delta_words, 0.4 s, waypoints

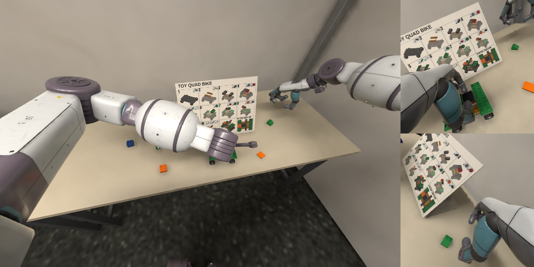R 445 480 598, 1 100 0, -69 1 73, 26, tips 24 26 133, 25 90 135, 9 54 92. L 113 540 349, 19 98 2, 11 0 -99, 13, tips 25 -34 134, 27 -79 135, 9 -56 79. Base. Head 6 51. Camera 607, 0 77 63, 100 0 0

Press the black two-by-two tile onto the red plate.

R right 0 close 1t500500500m500500500 L up 1 tipaway 0 open 2t500501500i500499500m500500501 B500500500
